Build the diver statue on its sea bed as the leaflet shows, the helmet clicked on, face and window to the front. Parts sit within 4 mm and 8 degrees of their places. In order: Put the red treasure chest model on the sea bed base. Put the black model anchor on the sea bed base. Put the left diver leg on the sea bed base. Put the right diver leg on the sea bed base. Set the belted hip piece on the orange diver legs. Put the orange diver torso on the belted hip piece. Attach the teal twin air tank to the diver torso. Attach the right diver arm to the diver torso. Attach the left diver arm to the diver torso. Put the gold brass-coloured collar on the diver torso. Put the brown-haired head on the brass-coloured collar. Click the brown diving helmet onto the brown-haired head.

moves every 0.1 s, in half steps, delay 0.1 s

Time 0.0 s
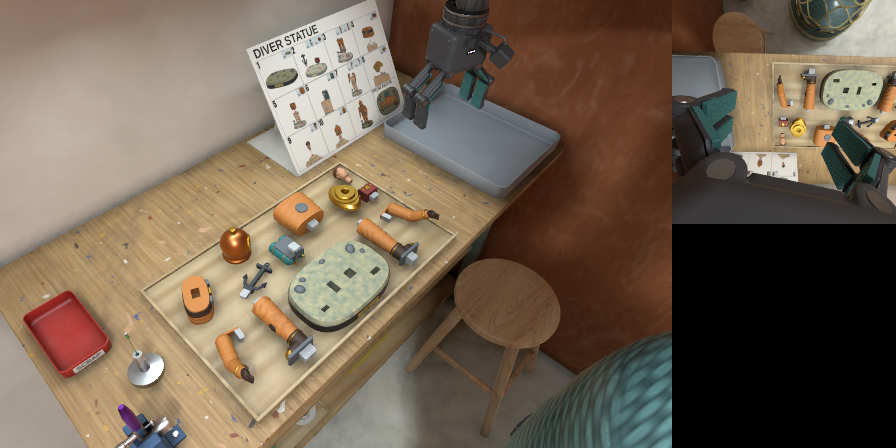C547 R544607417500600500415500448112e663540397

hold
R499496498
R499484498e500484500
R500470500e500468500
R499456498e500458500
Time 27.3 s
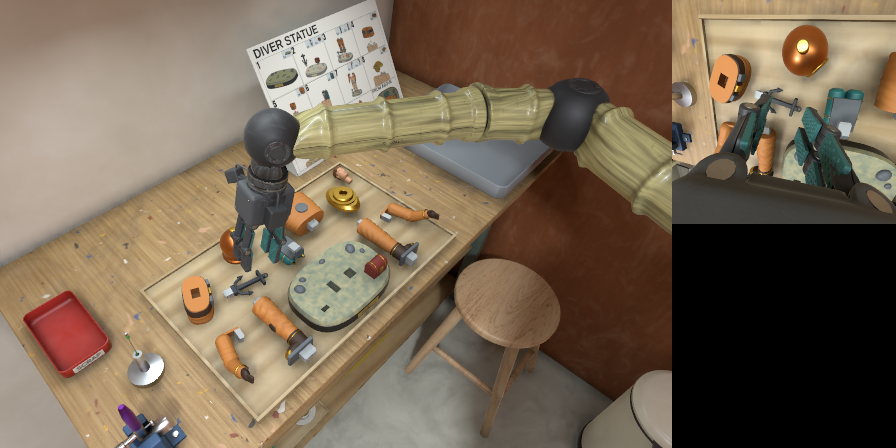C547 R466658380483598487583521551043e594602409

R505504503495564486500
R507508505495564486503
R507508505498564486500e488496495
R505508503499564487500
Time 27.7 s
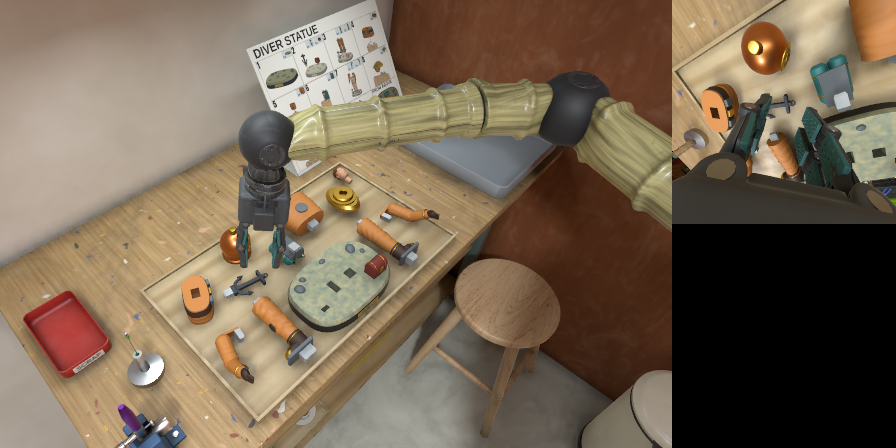C547 R467659381488599491599512505045e593599409

R504512502501562489500
R503512503501562489500
R504516502501564489500
R503518500502564490500
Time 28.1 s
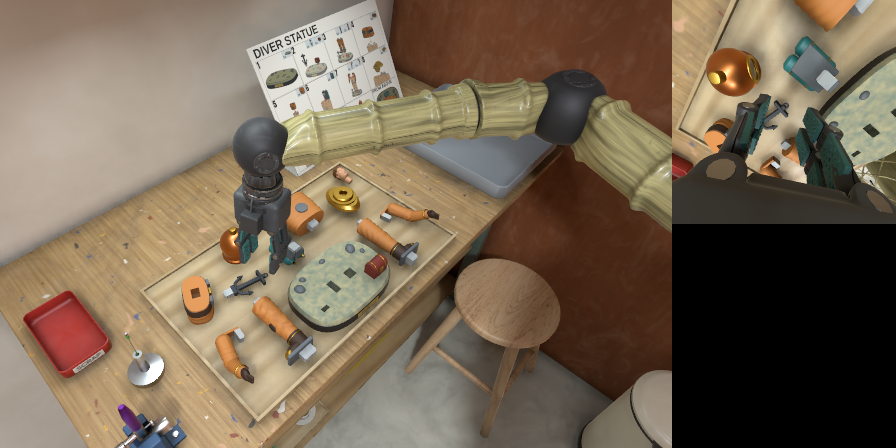C547 R468661382493600495593505465046e590598408

R503518500503562492500e486500493
R501518502503558492500e486506493
R501516502503546495500
R500508500503530497500
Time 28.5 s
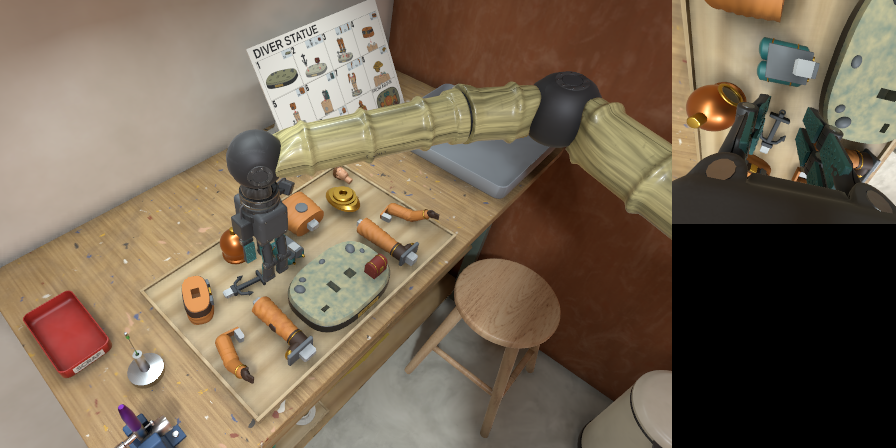C547 R469666382499600499564500423046e587598406

R502504499502514499500
hold
R500500500
hold
hold
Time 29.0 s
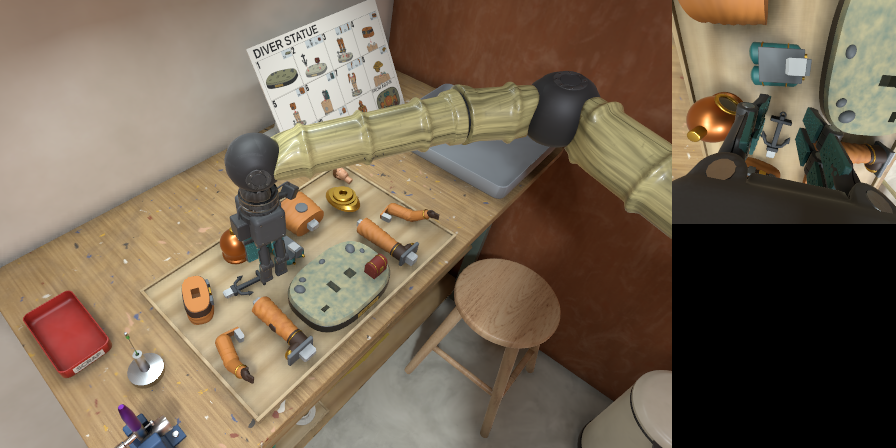C547 R469667382499600500557500418046e586597406

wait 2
R500506500499500498500
R501514502
R503526500
R502532499
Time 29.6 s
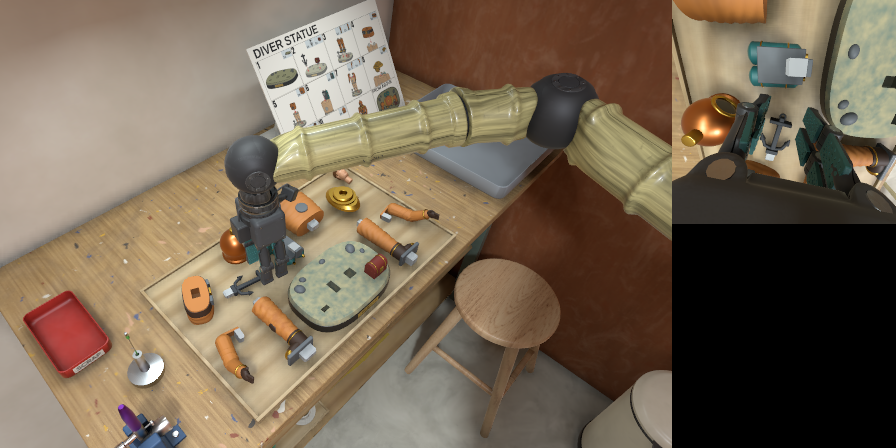C547 R469669382500600499557499418046e586598406

R500528500
R500518500
hold
hold
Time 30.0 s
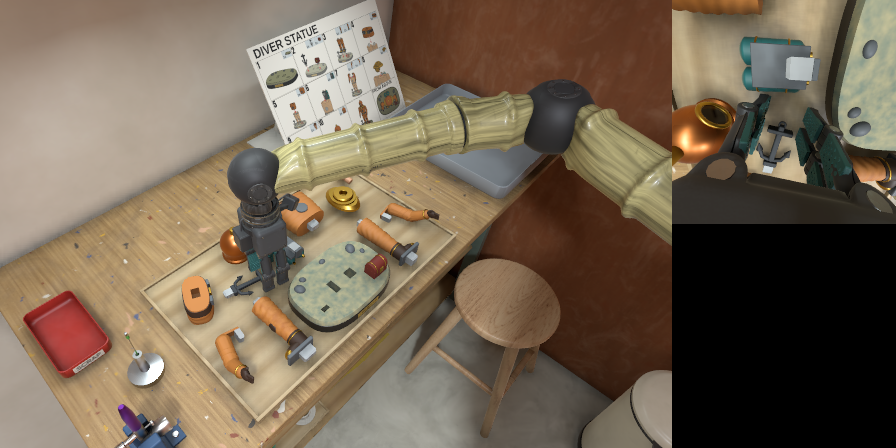C547 R469674382500600499557499418046e586601406

R499498498500500500460
R499500498500500500460
R500500500500500500460
R500500500500500500467
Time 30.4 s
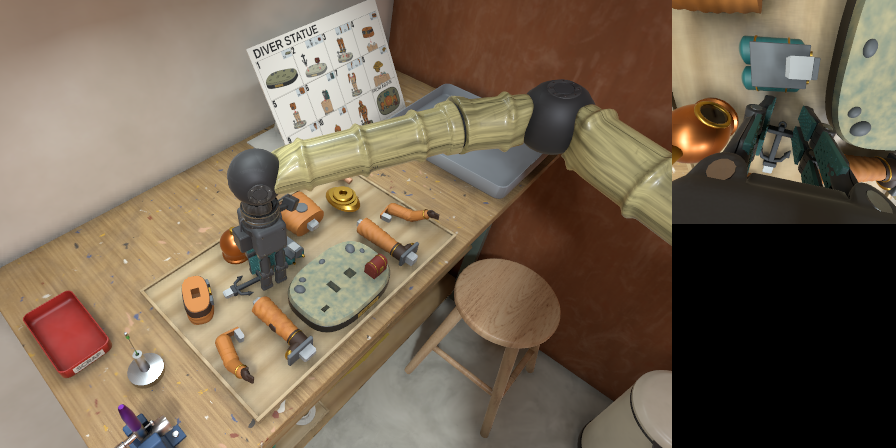C547 R469674382500600499557499418033e586601406

hold
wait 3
R500488500
R500474500500498500500
R502456499505494503500
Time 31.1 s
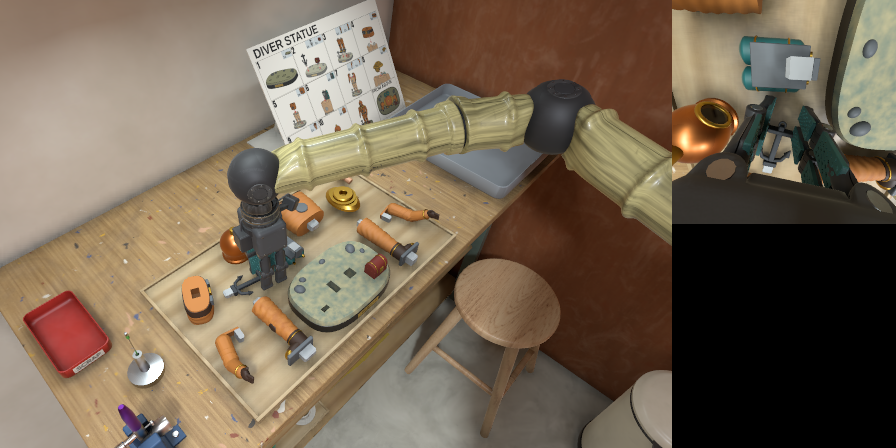C547 R469674382500600499557499418033e586601406

R503446495509486508500
R506446492519474515500e529468512
R511450488527462522500e541470517
R520456483532456522500
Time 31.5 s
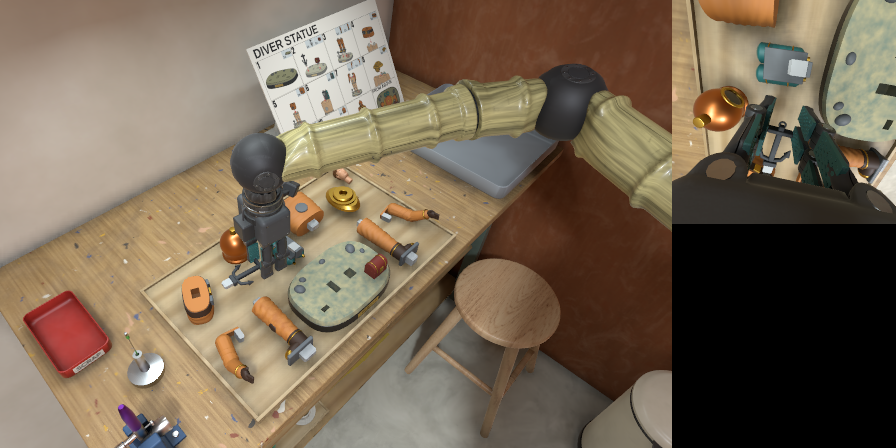C547 R470663381493600507565509425033e590594407

R524458479537454521500
R529460475541454520500
R532462472544454517500
R535464470546456513500
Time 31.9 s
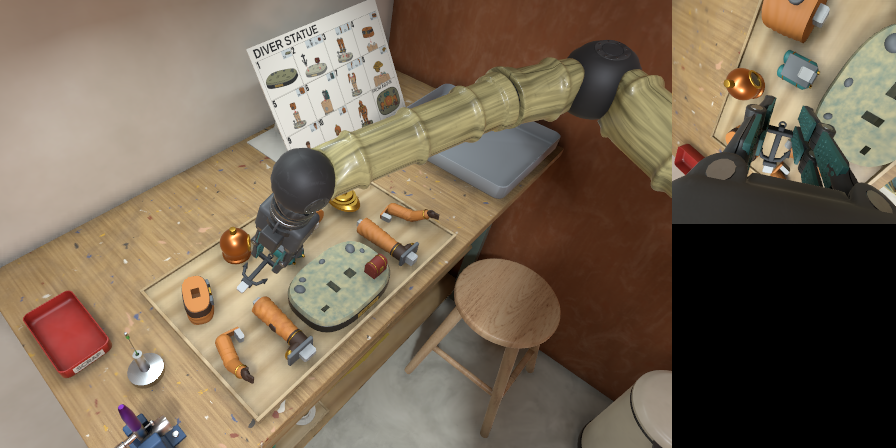C547 R475654377472592528582538457033e600586411

R538468470549460510500
R538470467550462509500
R539472466553464507500
R539476469555468505500e502474493
